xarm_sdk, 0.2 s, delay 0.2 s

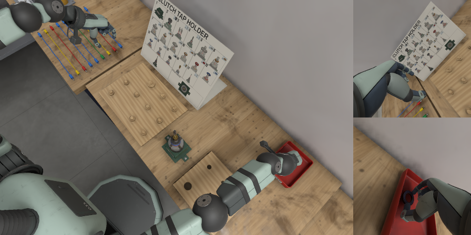R 696 -465 13, 1 0 -100, 85 -52 1, 18, tips 14 18 91, 14 59 92, 5 38 53, -8 36 47. L 567 284 283, 0 -1 -100, -98 19 0, 31, tips 13 -9 104, 13 -70 105, 6 -36 62, -8 -34 56. Base. Camera 325 -253 847, 28 26 -93, 63 -77 -3
right.set_servo_cartesian([695.9, -464.5, 12.9, 179.6, -0.4, 58.7])
right.set_gripper_position(188)
right.move_thumb(13.7, 18.0, 91.0)
right.move_index(13.9, 58.9, 91.6)
right.move_middle(5.4, 38.0, 52.7)
right.move_ring(-8.2, 35.8, 46.6)
left.set_servo_cartesian([566.7, 284.3, 283.5, 179.8, -0.5, -101.0])
left.set_gripper_position(331)
left.move_thumb(12.8, -8.9, 104.4)
left.move_index(12.7, -69.6, 105.2)
left.move_middle(5.6, -36.4, 62.0)
left.move_ring(-8.2, -34.0, 55.5)
base.move(0.0, 0.0, 0.0)

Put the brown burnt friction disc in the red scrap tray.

right.set_servo_cartesian([696.2, -464.4, 2.6, 179.6, -0.5, 58.7])
right.set_gripper_position(29)
right.move_thumb(14.4, 28.0, 87.3)
right.move_index(15.7, 47.6, 86.4)
right.move_middle(5.4, 38.0, 52.6)
right.move_ring(-8.2, 35.9, 46.5)
left.set_servo_cartesian([566.5, 284.3, 283.6, 179.9, -0.6, -101.0])
left.set_gripper_position(329)
left.move_thumb(12.6, -9.1, 104.4)
left.move_index(13.0, -69.7, 105.2)
left.move_middle(5.6, -36.4, 62.1)
left.move_ring(-8.2, -34.0, 55.6)
base.move(-0.1, 0.2, 0.0)
